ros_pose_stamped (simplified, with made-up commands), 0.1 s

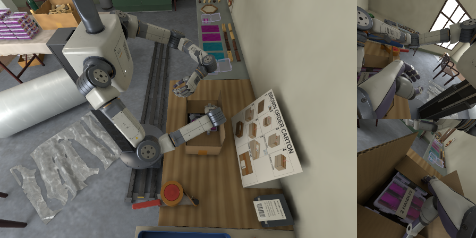R 543 -175 901, 1 0 -100, 3 100 0, 96, tips 15 -36 107, 21 130 107, 4 131 108, -13 131 104, -31 125 83. L 368 -58 1050, -89 3 -46, 3 100 1, 20, tips 15 -30 124, 21 -64 125, 4 -64 126, -13 -65 122, -27 -67 110. Base. Camera 428 -713 1719, -5 56 -82, 100 2 -5
right_pose: {position: {x: 0.5433, y: -0.1746, z: 0.9008}, orientation: {x: 0.014, y: 1.000, z: 0.001, w: 0.003}}
right_gripper: {position: 0.0960}
right_thumb: {thumb_x: 0.0151, thumb_y: -0.0362, thumb_z: 0.1071}
right_index: {index_x: 0.0208, index_y: 0.1300, index_z: 0.1068}
right_middle: {middle_x: 0.0042, middle_y: 0.1307, middle_z: 0.1085}
right_ring: {ring_x: -0.0125, ring_y: 0.1308, ring_z: 0.1042}
right_little: {little_x: -0.0310, little_y: 0.1251, little_z: 0.0831}
left_pose: {position: {x: 0.3678, y: -0.0584, z: 1.0495}, orientation: {x: -0.012, y: -0.855, z: -0.011, w: 0.519}}
left_gripper: {position: 0.0197}
left_thumb: {thumb_x: 0.0153, thumb_y: -0.0295, thumb_z: 0.1243}
left_index: {index_x: 0.0209, index_y: -0.0641, index_z: 0.1253}
left_middle: {middle_x: 0.0039, middle_y: -0.0644, middle_z: 0.1255}
left_ring: {ring_x: -0.0129, ring_y: -0.0646, ring_z: 0.1220}
left_little: {little_x: -0.0273, little_y: -0.0672, little_z: 0.1095}
base: {forward: 0.0000, left: 0.0000, turn_left: 0.000}

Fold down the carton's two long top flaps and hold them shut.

right_pose: {position: {x: 0.5435, y: -0.1748, z: 0.8982}, orientation: {x: 0.014, y: 1.000, z: 0.002, w: 0.001}}
right_thumb: {thumb_x: 0.0145, thumb_y: -0.0343, thumb_z: 0.1085}
right_index: {index_x: 0.0207, index_y: 0.1294, index_z: 0.1067}
right_middle: {middle_x: 0.0032, middle_y: 0.1282, middle_z: 0.1095}
right_ring: {ring_x: -0.0124, ring_y: 0.1308, ring_z: 0.1039}
right_little: {little_x: -0.0310, little_y: 0.1256, little_z: 0.0834}
left_pose: {position: {x: 0.3770, y: -0.0583, z: 1.0389}, orientation: {x: -0.012, y: -0.842, z: -0.012, w: 0.539}}
left_gripper: {position: 0.0198}
left_thumb: {thumb_x: 0.0154, thumb_y: -0.0295, thumb_z: 0.1243}
left_index: {index_x: 0.0209, index_y: -0.0642, index_z: 0.1253}
left_middle: {middle_x: 0.0039, middle_y: -0.0650, middle_z: 0.1250}
left_little: {little_x: -0.0274, little_y: -0.0670, little_z: 0.1095}
base: {forward: 0.0000, left: 0.0001, turn_left: -0.001}
